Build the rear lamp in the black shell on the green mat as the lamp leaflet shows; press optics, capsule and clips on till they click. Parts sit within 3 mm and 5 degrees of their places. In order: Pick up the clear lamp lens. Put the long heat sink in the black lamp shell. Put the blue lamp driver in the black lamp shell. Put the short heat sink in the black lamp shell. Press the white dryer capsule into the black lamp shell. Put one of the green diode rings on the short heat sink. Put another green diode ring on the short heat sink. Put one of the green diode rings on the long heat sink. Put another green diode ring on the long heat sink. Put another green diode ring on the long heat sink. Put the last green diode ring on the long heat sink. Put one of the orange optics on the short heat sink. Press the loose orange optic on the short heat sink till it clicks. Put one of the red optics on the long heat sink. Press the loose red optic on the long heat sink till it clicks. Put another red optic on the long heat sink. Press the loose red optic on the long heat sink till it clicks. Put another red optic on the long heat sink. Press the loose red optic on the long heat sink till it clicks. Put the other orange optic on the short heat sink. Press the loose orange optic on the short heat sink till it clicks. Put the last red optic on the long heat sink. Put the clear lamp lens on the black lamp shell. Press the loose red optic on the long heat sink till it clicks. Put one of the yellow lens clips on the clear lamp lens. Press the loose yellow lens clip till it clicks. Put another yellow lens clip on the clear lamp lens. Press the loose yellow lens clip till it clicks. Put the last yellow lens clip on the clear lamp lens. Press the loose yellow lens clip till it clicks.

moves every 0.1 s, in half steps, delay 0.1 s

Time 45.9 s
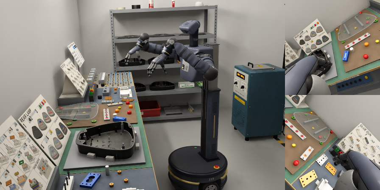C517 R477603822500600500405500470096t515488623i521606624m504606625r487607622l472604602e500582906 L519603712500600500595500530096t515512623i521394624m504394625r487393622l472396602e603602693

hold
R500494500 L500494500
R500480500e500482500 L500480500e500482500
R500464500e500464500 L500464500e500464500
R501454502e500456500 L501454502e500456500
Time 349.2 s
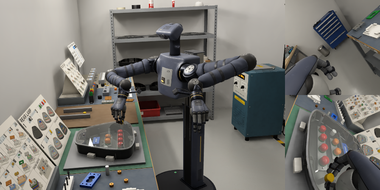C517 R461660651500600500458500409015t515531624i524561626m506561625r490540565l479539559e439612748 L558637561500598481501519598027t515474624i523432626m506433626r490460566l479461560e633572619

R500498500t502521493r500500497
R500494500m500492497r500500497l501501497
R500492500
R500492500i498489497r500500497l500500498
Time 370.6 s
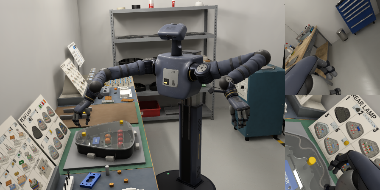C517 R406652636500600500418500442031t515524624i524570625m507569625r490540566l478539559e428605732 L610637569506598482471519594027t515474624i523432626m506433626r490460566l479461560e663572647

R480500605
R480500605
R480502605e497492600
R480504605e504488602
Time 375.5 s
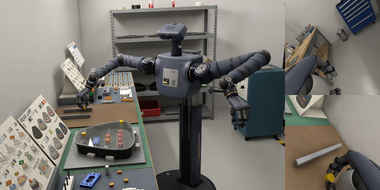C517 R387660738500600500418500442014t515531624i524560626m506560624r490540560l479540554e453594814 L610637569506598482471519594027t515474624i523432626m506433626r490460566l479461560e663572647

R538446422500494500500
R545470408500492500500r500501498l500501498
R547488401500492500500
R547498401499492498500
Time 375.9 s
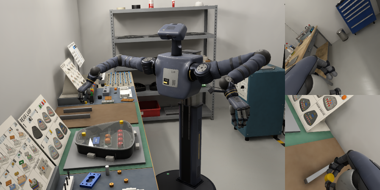C517 R396650718499600500421500438014t515531624i524560626m506560625r490541557l478541552e446597807 L610637569506598482471519594027t515474624i523432626m506433626r490460566l479461560e663572647

R548500400499492498500r500501499l500501499
R550500401500492500500
R550500401500492500500e451514426
R550500401500492500500r499501499e455512417
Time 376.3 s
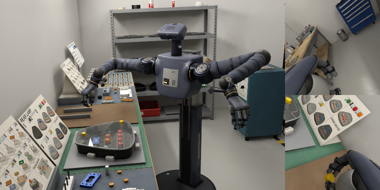C517 R406650699500600500425500434014t515531624i524560626m506560625r490542556l478542551e436601793 L610637569506598482471519594027t515474624i523432626m506433626r490460566l479461560e663572647

R547498401500494500500e458512412
R547500401500494500500e463510408
R548500400500492500500
R550500401500492500500
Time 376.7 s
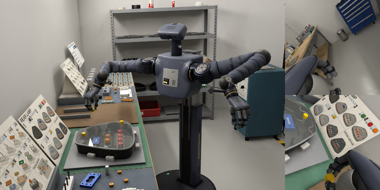C517 R418650675500600500429500430014t515531624i524560626m506560625r490543556l478542551e428603773 L610637569506598482471519594027t515474624i523432626m506433626r490460566l479461560e663572647

R550500401500492500500
R548500403498492501500
R548500403498492501500e496504398
R548500403500492500500e503500394
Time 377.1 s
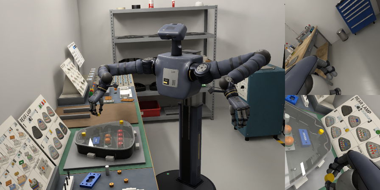C517 R427650656500600500432500426014t515531624i524560626m506560625r490543556l478542551e425605751 L610637569506598482471519594027t515474624i523432626m506433626r490460566l479461560e663572647

R548500400500492500500e509502400
R548500400499492498500e517506398
R548500403497492500500e524506400
R548498403498492501500e530498403
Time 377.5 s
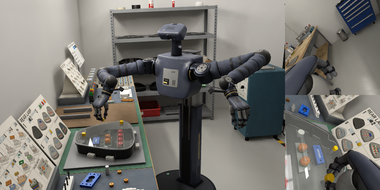C517 R439650632500600500437500422014t515531624i524560626m506560625r490543556l478542551e429606728 L610637568506598482471519594027t515474624i523432626m506433626r490460566l479461560e663572647

R548500403498492501500
R550500401500492500500
R550500401500494500500
R548498403498496501500
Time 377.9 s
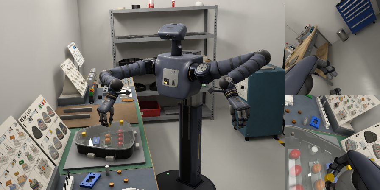C517 R450650610500600501442501419014t515531624i524560626m506560625r490543556l478542551e439606707 L610637568506598482471519594027t515474624i523432626m506433626r490460566l479461560e663572647

R548498403t501515496e566492414
R547498404497498500500e573486416
R542500411
R537504423
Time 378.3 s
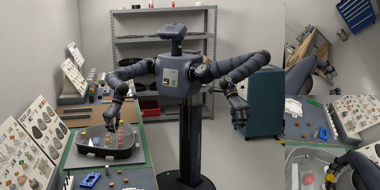C517 R459650592500600500443501418014t514531624i524560626m506560625r490543556l478542551e454604689 L610637568506598482471519594027t515474624i523432626m506433626r490460566l479461560e663572647

R528508441
R518512460
R507508481
R500502494
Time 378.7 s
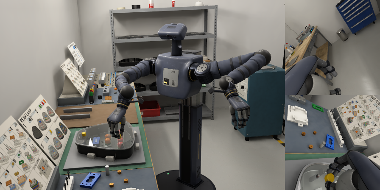C517 R465652581500600500443500418014t514531624i524560626m506560625r490543556l478542551e466604681 L610637568506598482471519594027t515474624i523432626m506433626r490460566l479461560e663572647

hold
hold
R512512492
R521524484
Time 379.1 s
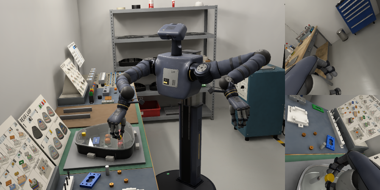C517 R465653580500600500443500418014t514531624i524560626m506560625r490543556l478542551e467605681 L610637569506598482471519594027t515474624i523432626m506433626r490460566l479461560e663572647

R519524489
R507516496
R498512501
R498512501
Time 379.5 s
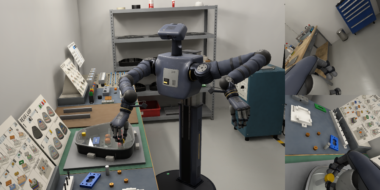C517 R468657578500600500443500418014t514531624i524560626m506560625r490543556l478542551e470607679 L610637568506598482471519594027t515474624i523432626m506433626r490460566l479461560e663572647

R498510501
R500508500
R500508500
R500508500
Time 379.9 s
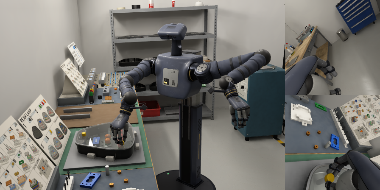C517 R468659578500600500443500418014t514531624i524560626m506560625r490543556l478542551e470608679 L610637568506598482471519594027t515474624i523432626m506433626r490460566l479461560e663572647

hold
hold
hold
hold
hold
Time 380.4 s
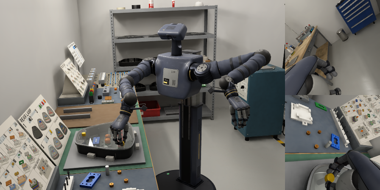C517 R468659578500600500443500418014t514531624i524560626m506560625r490543556l478542551e470608679 L610637569506598482471519594027t515474624i523432626m506433626r490460566l479461560e663572647

Rt501508498i499496499m500497499
Rt501500500i500499500m500499500
Rt500498500i500501500m500501500
Rt500497500i500503500m500503500
Rt500497500i500504500m500504500
Rt500497500i500506500m500505500r500499502l500499501
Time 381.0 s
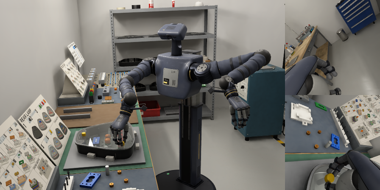C517 R468660578500600500443500418021t514528624i524563626m506564625r490543556l478542551e470608679 L610637568506598482471519594027t515474624i523432626m506433626r490460566l479461560e663572647

Rt500499500r500498506l501497503
Rt501500500l500499504
Rr500500503l500499503
Rr500500505l501499505
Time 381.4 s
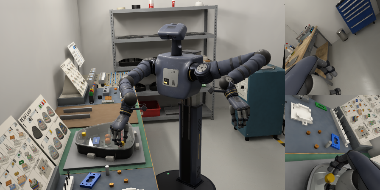C517 R468660578500600500443500418026t515526624i524567626m506567625r490541561l478540554e470608679 L610637568506598482471519594027t515474624i523432626m506433626r490460566l479461560e663572647

R500494500
R498482501r500499503l501500504
R496474498497500503500r500500501
R491476489492500507500r500500501
